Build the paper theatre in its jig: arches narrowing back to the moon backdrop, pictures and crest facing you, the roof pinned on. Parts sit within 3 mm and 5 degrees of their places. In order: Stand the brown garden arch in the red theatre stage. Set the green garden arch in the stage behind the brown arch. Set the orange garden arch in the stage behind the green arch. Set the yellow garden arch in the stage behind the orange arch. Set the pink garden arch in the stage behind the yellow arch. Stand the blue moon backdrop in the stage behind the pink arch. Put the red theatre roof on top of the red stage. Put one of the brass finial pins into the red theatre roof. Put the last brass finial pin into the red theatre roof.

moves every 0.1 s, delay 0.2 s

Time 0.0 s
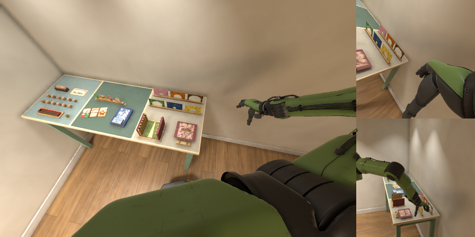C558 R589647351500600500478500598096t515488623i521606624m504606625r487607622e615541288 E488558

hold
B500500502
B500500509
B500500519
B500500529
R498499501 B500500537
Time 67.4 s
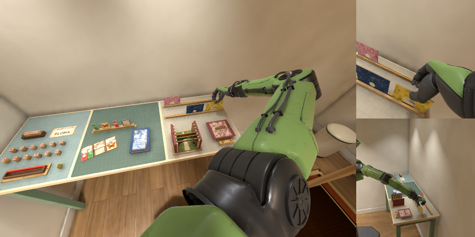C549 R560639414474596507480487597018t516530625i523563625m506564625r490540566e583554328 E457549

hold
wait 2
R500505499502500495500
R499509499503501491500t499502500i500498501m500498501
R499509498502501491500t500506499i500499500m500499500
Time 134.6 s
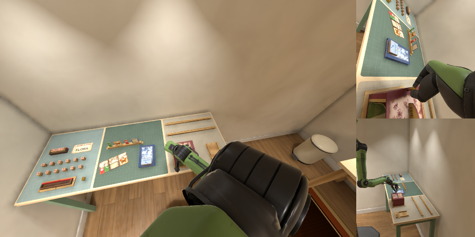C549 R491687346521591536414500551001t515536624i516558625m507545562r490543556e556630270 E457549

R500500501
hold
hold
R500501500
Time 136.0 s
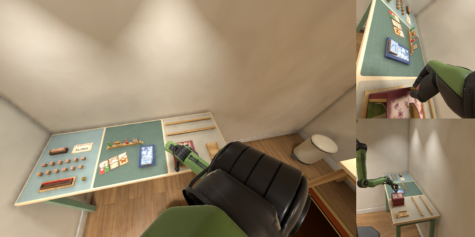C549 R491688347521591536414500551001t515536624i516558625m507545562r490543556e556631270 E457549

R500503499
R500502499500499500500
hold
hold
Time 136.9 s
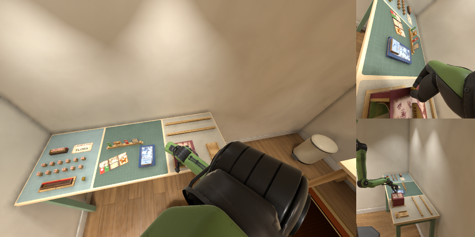C549 R491690347521591536413500550002t515535624i516558625m507545562r490543556e555631270 E457549

Rt500497500i500504500
Rt500495500i499506500m500500502r500499502
Rt500495500m500499507r500499505
Ri499504500m500499505r500499505
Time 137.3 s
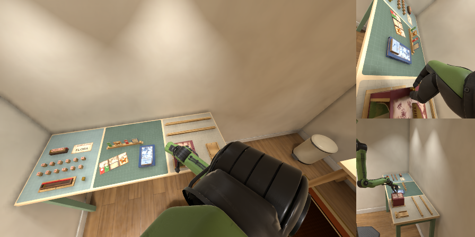C549 R491690347521591536413500550007t515532624i516561625m507545562r490543556e555631270 E457549

Ri500502500m499499507r500499505
Rm499500505r500499505
Rm500500505r500499504
Rm500500503r500499503
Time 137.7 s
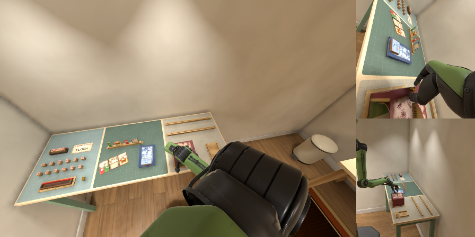C549 R491690347521591536413500550013t515528624i515567625m506544569r490542562e555631270 E457549

Rm500500502r500499502
hold
Rm500500501
R499498500
R499495500
R500491500500501500500
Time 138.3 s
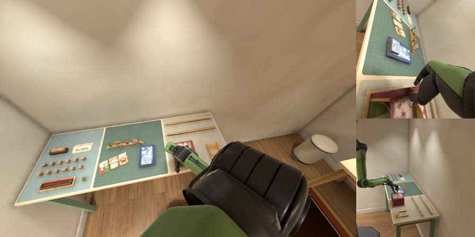C549 R491690347521591536413500550013t515527624i515567625m506543574r490540566e555631270 E457549

R501488500
R502484502502500502500
R506480506506498504500
R515482512509496504500
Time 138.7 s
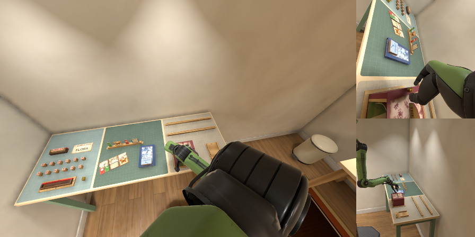C549 R491687347521591536414500551013t515527624i515567625m506543574r490540566e556630270 E457549

R527490521510494502500
R537498526509494499500
R544503527508493496500
R547507525506494495500
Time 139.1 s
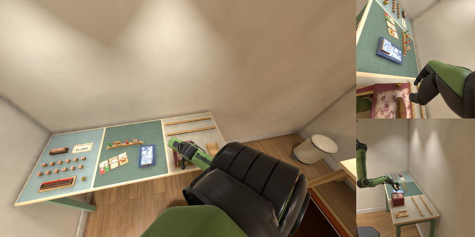C549 R497680352515587547412491546013t515527624i515567625m506543574r490540566e568625274 E457549

R549510522504495495500
R549514517501496496500
R549519510
R548523502498499499500
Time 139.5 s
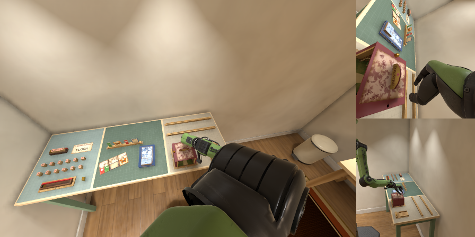C549 R517682363515582556407492537013t515527624i515567625m506543574r490540566e582613284 E457549

R546526494496501501500
R546525488495502501500
R548522484495501501500
R549517483495501500500
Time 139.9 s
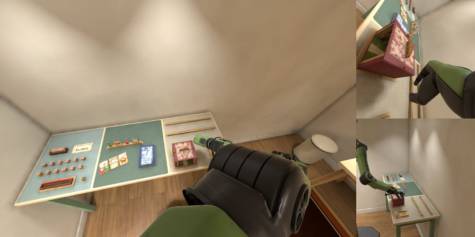C549 R537692364515583553407494535013t515527624i515567625m506543574r490540566e587606287 E457549

R549514481494502500500
R546512481494502500500
R540511481495503500500
R531508483496503499500
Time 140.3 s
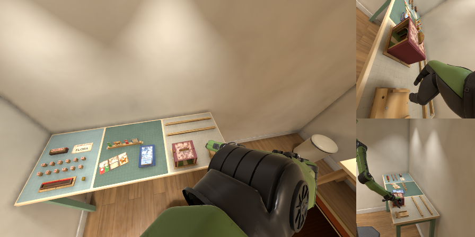C549 R558700357515587546407497537013t515527624i515567625m506543574r490540566e592601285 E457549

R521506487497503499500
R513503492498502500500
R507502496
R503501498
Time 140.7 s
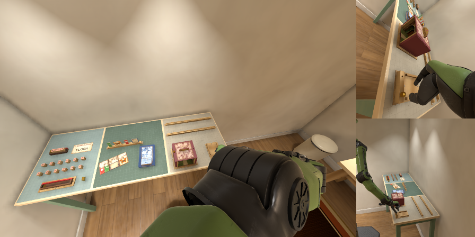C549 R572704351517590540409499541013t515527624i515567625m506543574r490540566e594600283 E457549

hold
hold
hold
hold
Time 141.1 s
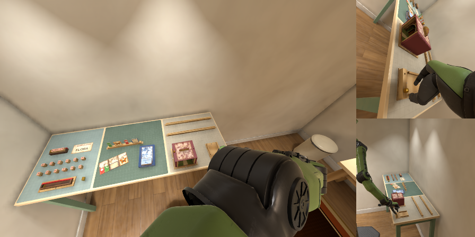C549 R574704349517591539409500542013t515527624i515567625m506543574r490540566e594600283 E457549

hold
R500507499500504500500
R501513498500507499500
R501514498500507499500
R500511500500505500500t500499500
R499507500500503500500t500504500i500495499r500500499
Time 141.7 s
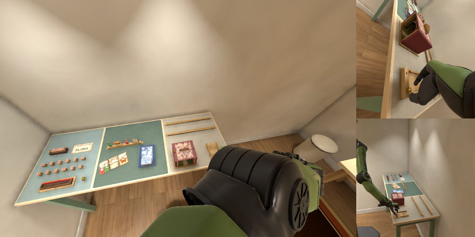C549 R575707349520591537411500546013t515527624i515567625m506543574r490540566e592602282 E457549

R499504500500502500500t500501500i500498500r499500500
Rt501505499i501494499m500500499r500500499
Rt500499500i500501500m500500501r500500501
Rt500504499i500496499m500500499r500500499
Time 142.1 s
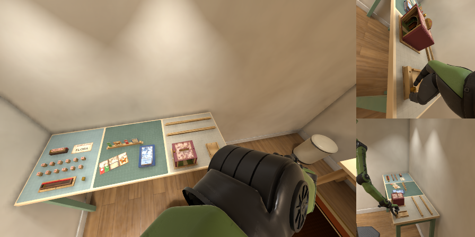C549 R575711348522591536414500551010t515529624i515564625m506543574r490540566e590606281 E457549

Rt500500501i500499501m500500501r500500501
Rt500502501i500498501
Rt500502501i500497501
R500500500t500504500i500495500
Rt500505500
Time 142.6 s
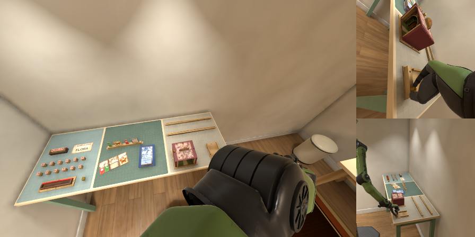C549 R575711349522591536414500551007t515531624i516562626m506543574r490540566e589606281 E457549

Rt500504499i501494498m500500499r500500499
Rt501510497i502489496m500500497r500500497
Rt501516494i503483493
Rt501512496i502488496m500500497r500500497
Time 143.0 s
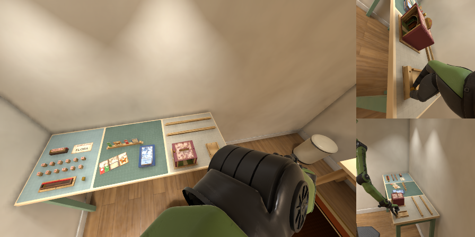C549 R575711349522591536414500551002t515534625i516559626m506543574r490540566e589606281 E457549

Rt501513496i502486495m500500497r500500497
Rt501513495i503484494m500500497
Rt501515495i503482493m500500497r500500497
Rm500500497r500500497
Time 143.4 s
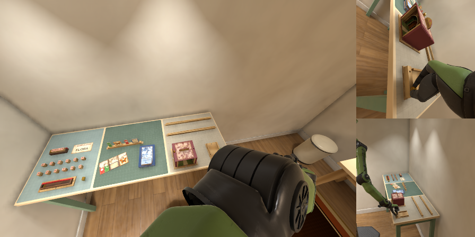C549 R575711349522591536414500551001t515535624i516558626m507544570r490540562e589606281 E457549

Rm500500497
Rm500500497r500501497
R500499500
R500497500500498500500i503483493m500500497
R500493499500497500500t501512496i503485495r500501499
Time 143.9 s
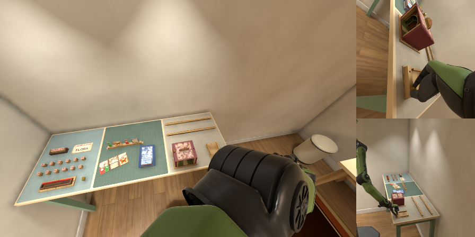C549 R575711349522591536414500551001t515535624i516558626m507544566r490541558e589606281 E457549

R501490499500495500500m500501498
R501486499500493500500t501513495r500501499
R499484500500492500500i502485494r500501499
R489487502
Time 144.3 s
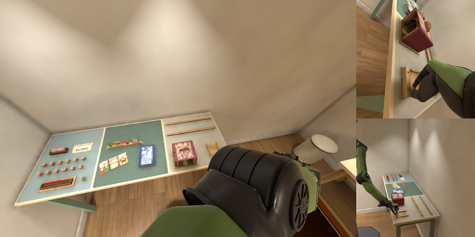C549 R575707349520591537411500546001t515535624i517558626m507544563r490542556e591603281 E457549

R477491505t502514495
R467492507500502500500t503516495
R461489508500503500500
R458486508500503500500i502485494
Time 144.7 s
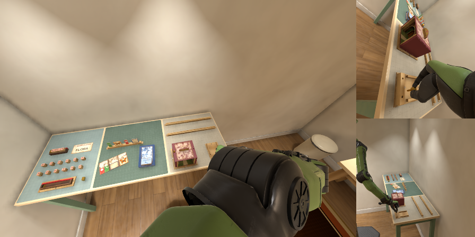C549 R568703350518591538409501541001t515535624i517557625m507545563r490543556e594599283 E457549

R457484507500504500500
R456482506501504500500
R456480505501504501500
R457479504501505501500
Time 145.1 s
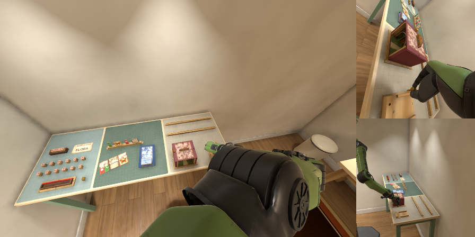C549 R551697353520591537411501547001t515535624i517557625m507545563r490543556e594599285 E457549

R458479502501506501500
R462481501501506501500
R467484500500506500500
R477491498499506500500
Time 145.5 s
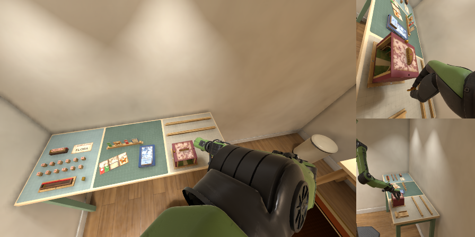C549 R533688354522590537415499553001t515535624i517557625m507545563r490543556e591603285 E457549

R486497498499505500500
R494500499499503500500
R498501499t504516495
hold
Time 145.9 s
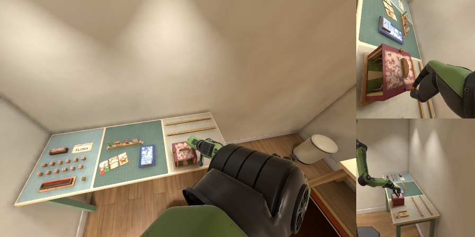C549 R524685354525591534420500560001t515535624i517557625m507545563r490543556e586609283 E457549

R500500500500501500500
hold
hold
hold
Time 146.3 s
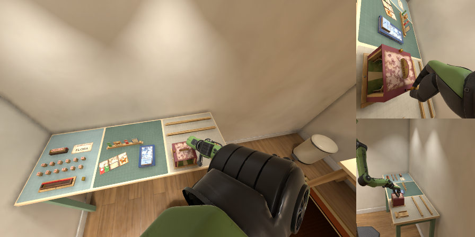C549 R524685354526591533421500561001t516535624i517557625m507545563r490543556e585610282 E457549

R500501498501496501500
R501503497502493502500
R501503499
R500503500
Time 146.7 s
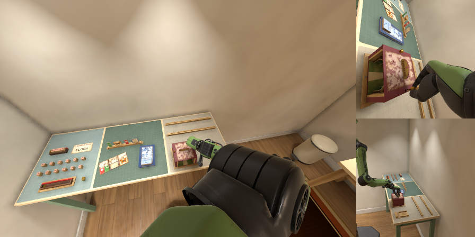C549 R524685353524591535419499558001t517535624i517557625m507545563r490543556e585610282 E457549

R499503501
R500503502
R500502501
R500501500
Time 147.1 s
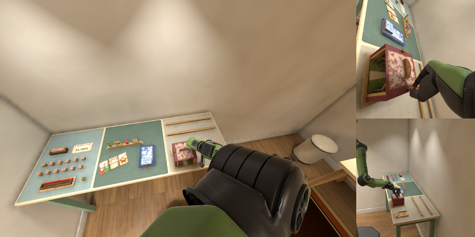C549 R524686353522590537417497556001t517535624i517557625m507545563r490543556e585610282 E457549

R500501500
hold
R499500500500500500500
hold
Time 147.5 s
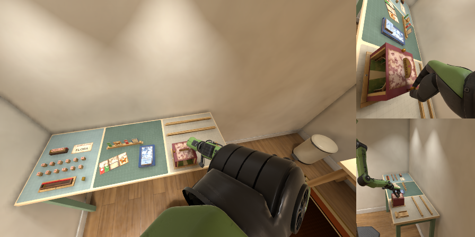C549 R524687354522590537417497556001t517535624i517557625m507545563r490543556e585610281 E457549

hold
R500501500
hold
R500502500
hold
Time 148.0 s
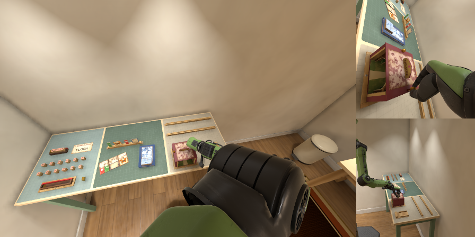C549 R524687354522590537417497556001t517535624i517557625m507545563r490543556e585611281 E457549

hold
R500500500
hold
hold
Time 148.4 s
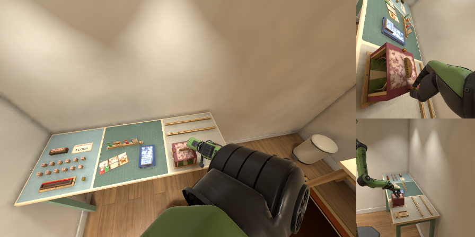C549 R524688354522590537417497556001t516535624i517557625m507545563r490543556e584611281 E457549

R500502500
R500504500
R499504500
R499504499
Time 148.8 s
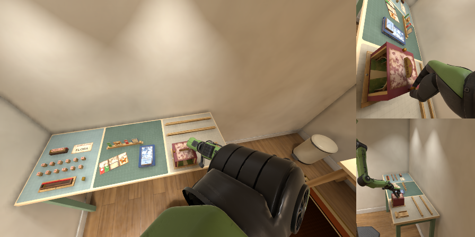C549 R524688354522590537417497556001t517535624i517557625m507545563r490543556e584611281 E457549

R500504499
R500503500
hold
hold
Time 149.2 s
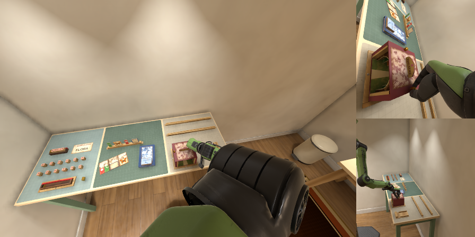C549 R524690354522590537417497556001t516535624i517557625m507545563r490543556e583613280 E457549

hold
Rt501508497i501492497
Rt500501500i500499500
Rt500498500i500501500
Rt500497500i500503500
Rt500497500i500504500
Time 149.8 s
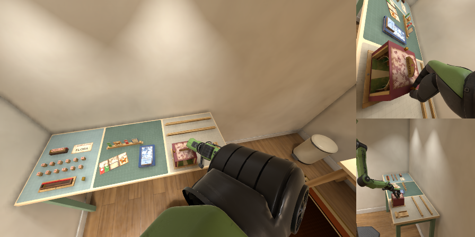C549 R524690354522590537417497556003t516534624i516558626m507545563r490543556e583613280 E457549

Rt500493500i499508500m500500502r500499503
Rt499495500m500500504r500499505
Rm500499504r500499505
Rm500499507r500499506
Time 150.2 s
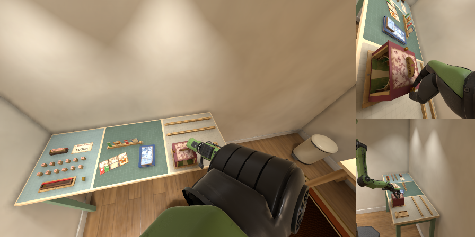C549 R524690354522590537417497556011t516529624i516564626m507545564r490542557e583613280 E457549

Rm499500504r500499505
Rm499501504r500499504
Rm500500502
Rm500500502r500500501
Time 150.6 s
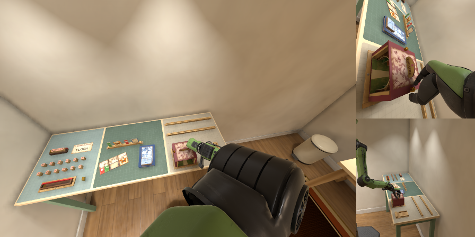C549 R524690354522590537417497556014t515527624i516567626m506544570r490541564e583613280 E457549

Rm500500502r500500501
Rm500500502
R500498500
R500495500
R500491499m500500501
R500488499
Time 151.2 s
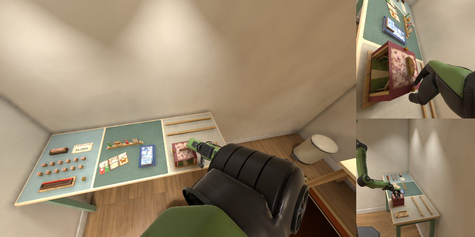C549 R524690354522590537417497556014t515527624i516567626m506544574r490540566e583613280 E457549

R503485498499501500500t500498500i500502500
R510484493497502498500
R517483488495503497500
R521480484494505495500
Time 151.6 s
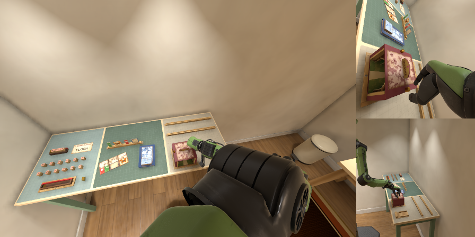C549 R525684353523591535418498557015t515526624i516568626m506544574r490540566e586609282 E457549

R523478481493506494500
R524477478493507493500
R522478477494507492500
R518481479495506492500
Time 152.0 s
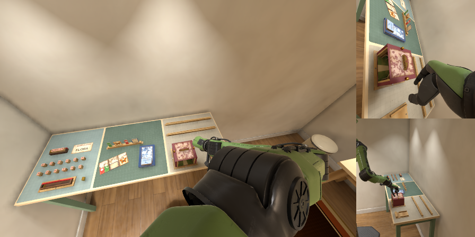C549 R534676346531591526422509562017t515525624i516569626m506544574r490540566e595594290 E457549

R514486482496505494500
R511490487497503496500
R507494492498502497500
R504497496
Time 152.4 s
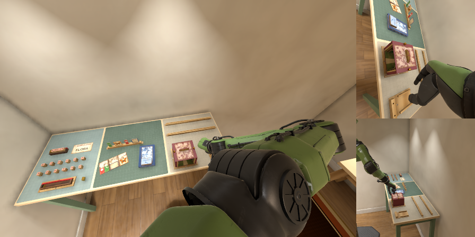C549 R542669337542589516429521568017t515525624i516569626m506544574r490540566e598577301 E457549

R502498497
R501499498500500499500
hold
hold
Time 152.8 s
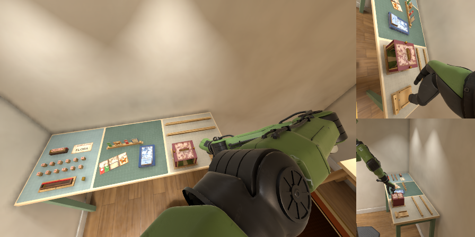C549 R543667335544589515431523568017t515525624i516569626m506544574r490540566e598572306 E457549

hold
hold
hold
hold
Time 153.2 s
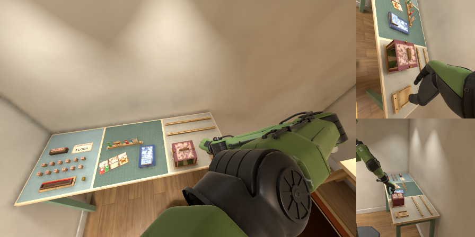C549 R544667335544588515431523568017t515525624i516569626m506544574r490540566e598573305 E457549

hold
hold
hold
hold
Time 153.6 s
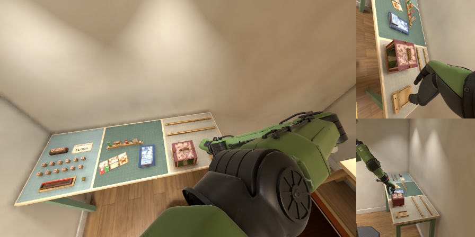C549 R544667335544588515431523568017t515525624i516569626m506544574r490540566e598573305 E457549

done
